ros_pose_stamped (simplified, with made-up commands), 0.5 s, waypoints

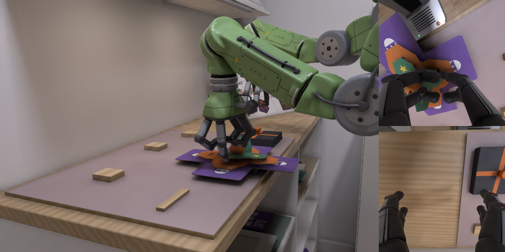R 438 -387 958, 0 0 -100, 0 100 0, 126, tips 19 -82 142, 18 81 142, -18 81 142, -18 -81 142. L 372 105 911, 0 -8 -100, 49 87 -7, 0, tips 0 2 148, 18 -11 109, -18 -11 108, -18 11 108. Base. Camera 111 828 1124, 43 -88 -18, -90 -43 -2
right_pose: {position: {x: 0.4379, y: -0.3872, z: 0.9575}, orientation: {x: 0.000, y: 1.000, z: -0.001, w: 0.002}}
right_gripper: {position: 0.1261}
right_thumb: {thumb_x: 0.0186, thumb_y: -0.0817, thumb_z: 0.1421}
right_index: {index_x: 0.0184, index_y: 0.0814, index_z: 0.1422}
right_middle: {middle_x: -0.0184, middle_y: 0.0814, middle_z: 0.1423}
right_ring: {ring_x: -0.0184, ring_y: -0.0814, ring_z: 0.1421}
left_pose: {position: {x: 0.3717, y: 0.1050, z: 0.9114}, orientation: {x: 0.253, y: 0.967, z: -0.041, w: 0.010}}
left_gripper: {position: 0.0000}
left_thumb: {thumb_x: 0.0004, thumb_y: 0.0016, thumb_z: 0.1476}
left_index: {index_x: 0.0184, index_y: -0.0111, index_z: 0.1086}
left_middle: {middle_x: -0.0184, middle_y: -0.0114, middle_z: 0.1084}
left_ring: {ring_x: -0.0184, ring_y: 0.0111, ring_z: 0.1082}
base: {forward: 0.0000, left: 0.0000, turn_left: 0.000}

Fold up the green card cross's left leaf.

right_pose: {position: {x: 0.4375, y: -0.3874, z: 0.9577}, orientation: {x: 0.000, y: 1.000, z: -0.001, w: 0.002}}
right_gripper: {position: 0.1257}
right_index: {index_x: 0.0184, index_y: 0.0811, index_z: 0.1421}
right_middle: {middle_x: -0.0184, middle_y: 0.0815, middle_z: 0.1422}
right_ring: {ring_x: -0.0184, ring_y: -0.0815, ring_z: 0.1420}
left_pose: {position: {x: 0.3711, y: 0.0772, z: 0.9368}, orientation: {x: 0.253, y: 0.967, z: -0.009, w: 0.001}}
left_thumb: {thumb_x: -0.0008, thumb_y: -0.0025, thumb_z: 0.1457}
left_index: {index_x: 0.0184, index_y: -0.0110, index_z: 0.1087}
left_middle: {middle_x: -0.0184, middle_y: -0.0117, middle_z: 0.1080}
left_ring: {ring_x: -0.0184, ring_y: 0.0115, ring_z: 0.1079}
base: {forward: 0.0000, left: -0.0001, turn_left: 0.000}
